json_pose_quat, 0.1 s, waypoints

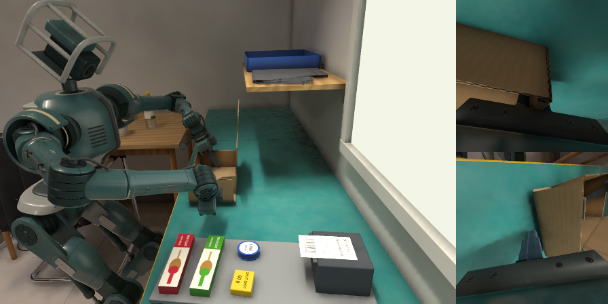R 496 -103 26, -8 66 -75, -10 74 67, 0. L 449 237 20, 44 5 -90, -12 99 0, 9. Base. Camera 707 -949 539, -16 92 -36, 99 16 -4
{"right": {"position": [0.496, -0.103, 0.026], "rotation": [0.022, 0.062, -0.932, -0.356], "gripper": 0.000}, "left": {"position": [0.449, 0.237, 0.020], "rotation": [0.228, -0.058, 0.972, 0.013], "gripper": 0.009}, "base": [0.000, 0.000, 0.000]}

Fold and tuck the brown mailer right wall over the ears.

{"right": {"position": [0.494, -0.083, 0.022], "rotation": [0.020, 0.061, -0.939, -0.339], "gripper": 0.004}, "left": {"position": [0.449, 0.236, 0.015], "rotation": [0.233, -0.060, 0.971, 0.010], "gripper": 0.006}}
